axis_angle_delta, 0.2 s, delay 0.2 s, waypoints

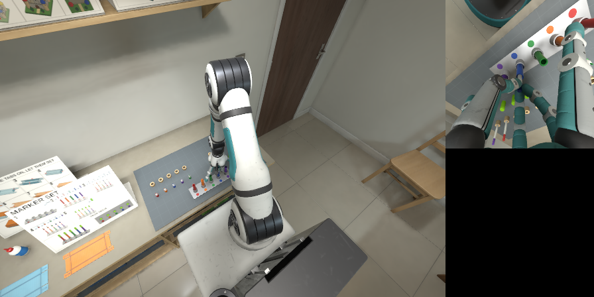R 440 -108 137, -1 0 -100, 100 0 -1, 3, tips 0 -8 145, 100 -32 140, 6 7 145, -6 8 145, -89 -29 145. Base. Camera 5 145 1000, 50 -33 -80, -55 -84 0

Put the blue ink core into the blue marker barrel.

position: -0.2 0.1 -2.7; rotation: -0.77 -0.31 0.56 0.5; gripper: 0.5; thumb: 0.0 2.0 -1.5; index: 0.1 0.0 -0.1; middle: -1.3 -1.3 -1.2; ring: 1.3 -1.7 -1.4; little: 0.0 0.0 0.0
base: 0.0 -0.1 0.0
